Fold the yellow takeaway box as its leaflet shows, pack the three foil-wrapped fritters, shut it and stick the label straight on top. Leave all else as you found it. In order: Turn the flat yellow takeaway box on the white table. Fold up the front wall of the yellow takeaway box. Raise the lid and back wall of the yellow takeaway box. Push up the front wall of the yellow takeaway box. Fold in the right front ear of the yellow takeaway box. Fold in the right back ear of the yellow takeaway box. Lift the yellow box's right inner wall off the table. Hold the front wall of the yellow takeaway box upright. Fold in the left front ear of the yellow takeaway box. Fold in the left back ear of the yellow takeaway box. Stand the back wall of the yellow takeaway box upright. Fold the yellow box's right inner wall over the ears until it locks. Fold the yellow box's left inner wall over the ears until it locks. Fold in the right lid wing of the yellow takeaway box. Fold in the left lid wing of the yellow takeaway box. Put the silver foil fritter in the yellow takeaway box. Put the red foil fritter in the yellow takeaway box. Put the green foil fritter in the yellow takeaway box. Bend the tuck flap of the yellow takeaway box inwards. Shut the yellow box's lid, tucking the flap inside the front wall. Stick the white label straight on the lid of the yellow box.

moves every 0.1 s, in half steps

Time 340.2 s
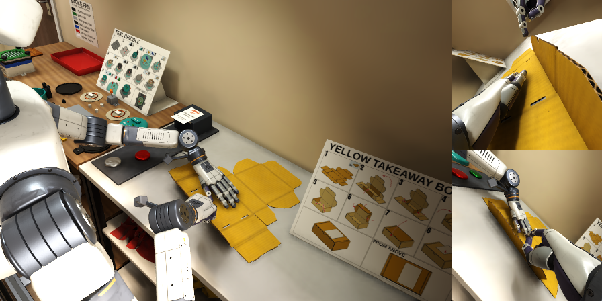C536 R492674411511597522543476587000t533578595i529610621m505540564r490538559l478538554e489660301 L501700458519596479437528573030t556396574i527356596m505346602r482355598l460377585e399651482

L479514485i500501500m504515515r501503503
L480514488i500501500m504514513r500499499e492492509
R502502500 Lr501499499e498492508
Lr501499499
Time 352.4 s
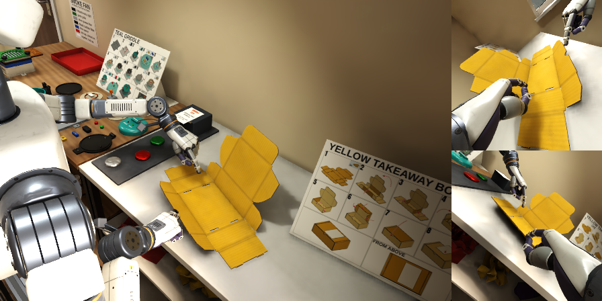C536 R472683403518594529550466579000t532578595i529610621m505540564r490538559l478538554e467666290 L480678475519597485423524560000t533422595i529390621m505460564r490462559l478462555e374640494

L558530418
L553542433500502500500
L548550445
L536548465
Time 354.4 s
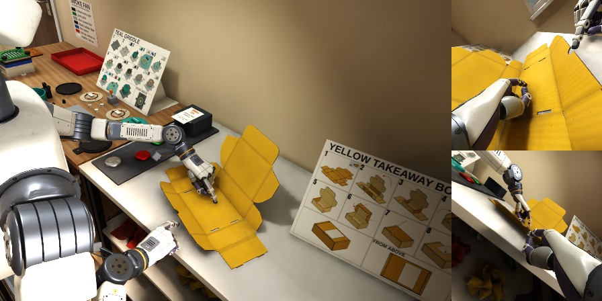C536 R472693405531584545547445569000t532578595i529610621m505540564r490538559l478538554e457664283 L494692458520596483425526561000t533422595i529388620m505460564r490462559l478462555e387650486

R521494508502496498500
R528478504498492502500 Li499510504
R536470503498488502500 Li499511504
R539470510498488502500
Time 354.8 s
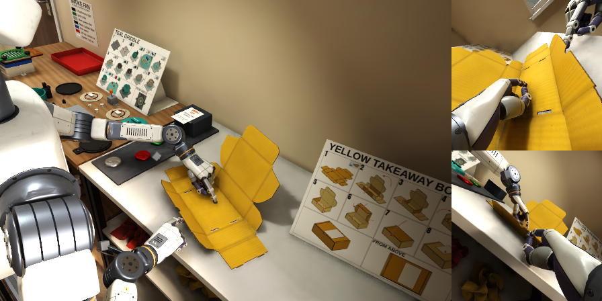C536 R477690406529584547544445571000t532578595i529610621m505540564r490538559l478538554e464662283 L494692458520596483425526561000t533422595i529388621m505460564r490462559l478462555e387650486

R541474519498492502500
R542474523493496505500 Li499511503
R544480524488500508500
R546484526481502510500 Li499512503
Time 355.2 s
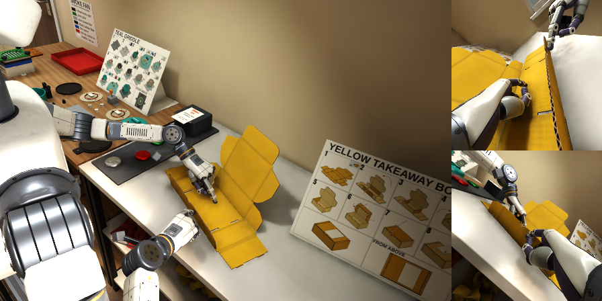C536 R485685409524587544542450575000t532578595i530608622m505540564r490538559l478538554e476660287 L494692458521596483425526561000t533422595i529389621m505460564r490462559l478462555e387650486

R546494526477502512500i498503499e571494554
R546502526475500513500i498504499 Li499512504
R537508520479500512500
R522506513i498505498 Li500512504
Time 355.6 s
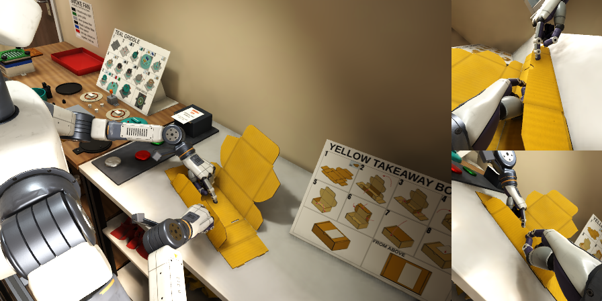C536 R492684413517594530545465582000t532578595i530609622m505540564r490538559l478538554e489659297 L494692458520596483425526561000t533422595i528389621m505460564r490462559l478462555e387650486

R507504506495502503500 Li500513504
Ri498504498
Ri498504499
R504504501
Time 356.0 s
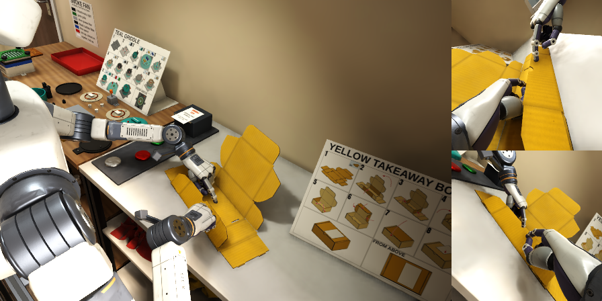C536 R493684414516594529546467583000t532578595i529610621m505540564r490538559l478538554e490659298 L494692458521596484425526561000t533422595i528389621m505460564r490462559l478462555e387650486

R494498491502502498500i498504499
R476488477509502494500 Li500513504
R463488462512502492500
R459500453509502496500 Li500514504
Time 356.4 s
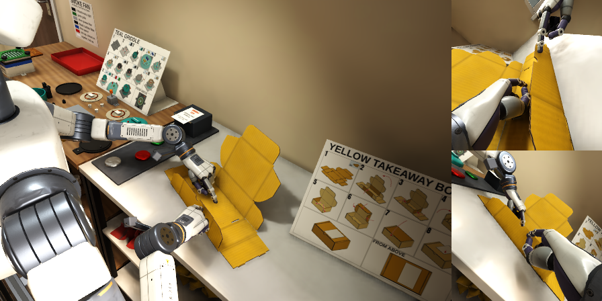C536 R488682408520592534545460580000t532578595i528613620m505540564r490538559l478538554e485658292 L494692458521596483425527561000t533422595i528390621m505460564r490462559l478462555e387650486

R470512447507496497500
R485514444504488499500 Li500514504
R505512438500478500500i500498501
R522510433498468500500i501497501
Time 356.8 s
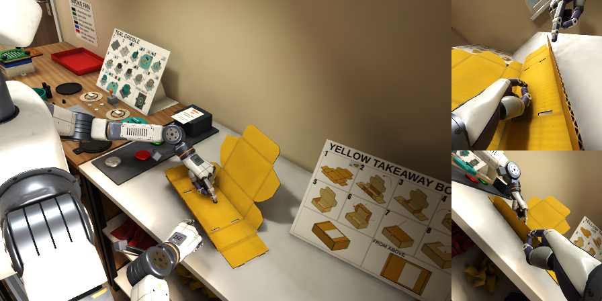C536 R485684396517591538536458584000t532578595i527612621m505540564r490538559l478538554e483648278 L494692458521596483425527561000t533422595i529390621m505460564r490462559l478462555e387650486

R533510431498462502500
R535510430498460502500i501498500 Li500513504
R527506448500470502500
R513502476
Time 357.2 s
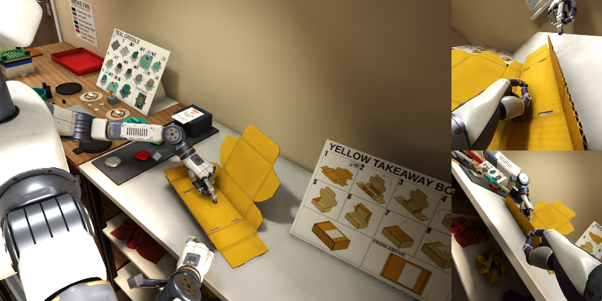C536 R491686384507591540515459590000t532578595i528609621m505540564r490538559l478538554e492624267 L494692458521596483425527561000t533422595i529391621m505460564r490462559l478462555e387650486

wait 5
Li499512504
hold
hold
hold
hold
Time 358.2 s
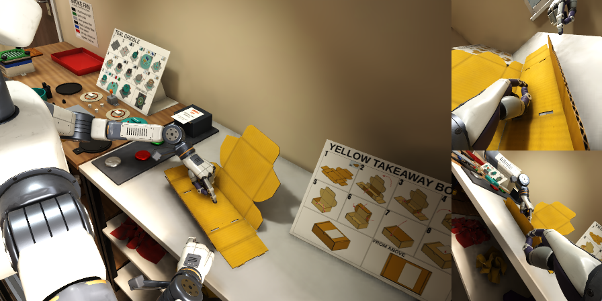C536 R491686384507591540515459590000t532578595i528610621m505540564r490538559l478538554e492623266 L494692458521596483425527561000t533422595i529391622m505460564r490462559l478462555e387650486

Re494506499 Li499511503
Re481516494
Re471522490
Re465528491
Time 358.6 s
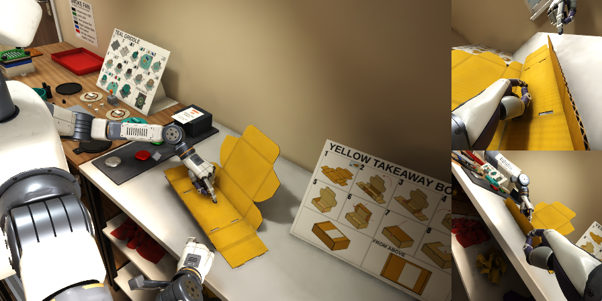C536 R491686384507591540515459590000t532578595i528610621m505540564r490538559l478538554e489625265 L494692458521596483425527561000t533422595i529391622m505460564r490462559l478462555e387650486

Re463530490
Re463530492
Re460530494
Re458532495
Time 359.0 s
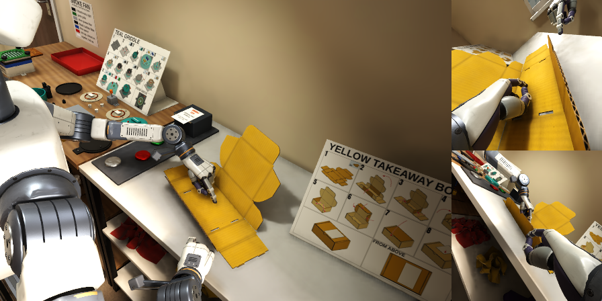C536 R491686384507591540515459590000t532578595i528610621m505540564r490538559l478538554e482631264 L494692458521596483425527561000t533422595i529391622m505460564r490462559l478462555e387650486

Re453536498 Li499510503
Re449540500
Re444542503
Re437546507
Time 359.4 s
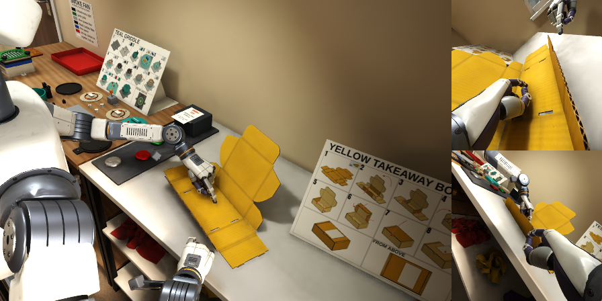C536 R491686384507591541515459590000t532578595i528610621m505540564r490538559l478538554e471639263 L494692458521596483425527561000t533422595i529390621m505460564r490462559l478462555e387650486

Re428552514 Li498510503
R502502502e418560522
Re411564533
Re403566545 Li499510503
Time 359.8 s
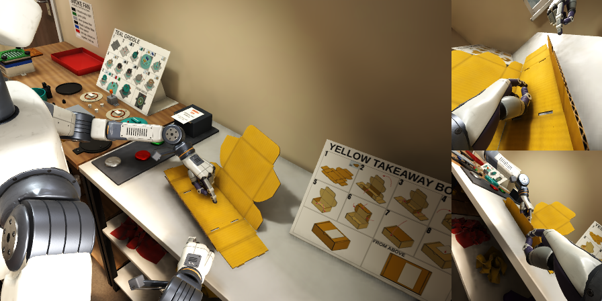C536 R491686384507591541515459590000t532578595i528610621m505540564r490538559l478538554e455650267 L494692458521596483425527561000t533422595i528390621m505460564r490462559l478462555e387650486

Re415554546
Re453530529
hold
hold
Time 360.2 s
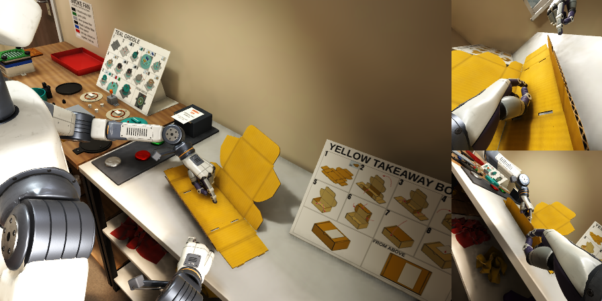C536 R491686384507591540515459590000t532578595i528610621m505540564r490538559l478538554e444658273 L494692458521596483425527561000t533422595i529390621m505460564r490462559l478462555e387650486

R502500500
R502502500500498500500
R520512504500494500500
R541526509500488500500e560500506
